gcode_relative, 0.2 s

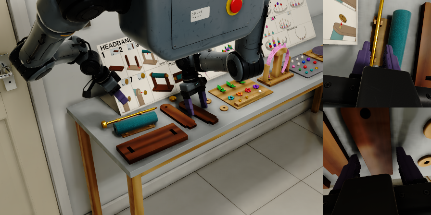R 337 -304 24, -31 -4 -95, 13 -99 0, 67. L 455 -28 117, -5 -50 -86, -99 10 0, 26. Base. Camera -713 546 909, 70 -45 -55, -56 -83 -3

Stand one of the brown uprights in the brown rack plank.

T1 G91 G1 X0.8 Y0.1 Z-4.4 A-0.1 B0.3 C0.0 S27.0
